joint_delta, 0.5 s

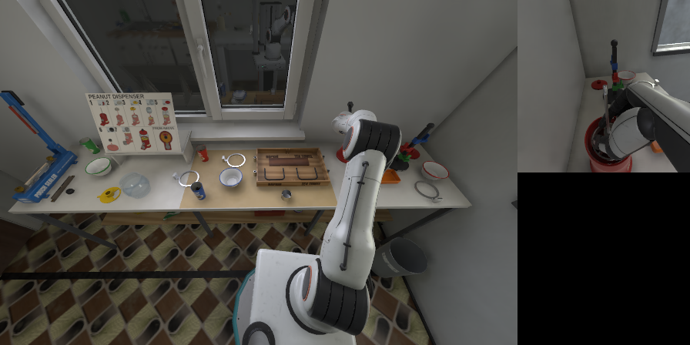R joints 13 51 72 125 -48 -16, 852 -316 924, 60 -15 -78, -23 -97 1, 8, tips 21 45 177, 22 85 178, 9 64 90, -15 60 80, -31 59 73. Torso joints 529. Base. Camera 18 164 1589, 61 7 -79, 11 -99 0

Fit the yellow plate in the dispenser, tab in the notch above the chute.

R499499501499499501509t500495500i499508500m499498513r500498510l501496510 B500500500
